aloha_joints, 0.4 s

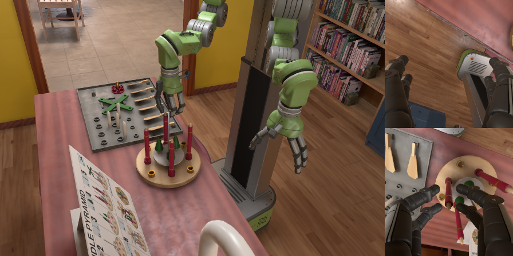R joints -35 0 69 41 56 -141 -6, 450 89 188, 0 0 -100, -12 99 0, 25, tips 18 -21 146, 18 20 146, -18 20 146, -18 -20 146. L joints 47 -26 97 45 64 -154 123, 332 498 237, 1 0 -100, 27 -96 0, 126, tips 18 74 147, 18 -74 147, -18 -74 147, -18 74 147. Torso joints 796. Base. Camera 965 945 879, -47 -64 -61, -83 56 4
[0.826, -0.461, 1.701, 0.777, 1.124, -2.687, 2.155, 1.00, 0.018, 0.074, 0.147, 0.018, -0.074, 0.147, -0.018, -0.074, 0.147, -0.018, 0.074, 0.147, -0.617, -0.008, 1.207, 0.716, 0.977, -2.465, -0.111, 0.20, 0.018, -0.021, 0.146, 0.018, 0.020, 0.146, -0.018, 0.020, 0.146, -0.018, -0.020, 0.146, 0.796, 0.000, 0.000, 0.000]

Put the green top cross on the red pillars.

[0.826, -0.461, 1.700, 0.778, 1.124, -2.686, 2.154, 1.00, 0.018, 0.074, 0.147, 0.018, -0.074, 0.147, -0.018, -0.074, 0.147, -0.018, 0.074, 0.147, -0.611, -0.004, 1.230, 0.699, 0.994, -2.486, -0.101, 0.24, 0.018, -0.024, 0.146, 0.018, 0.023, 0.146, -0.018, 0.023, 0.146, -0.018, -0.023, 0.146, 0.796, 0.000, 0.000, 0.000]
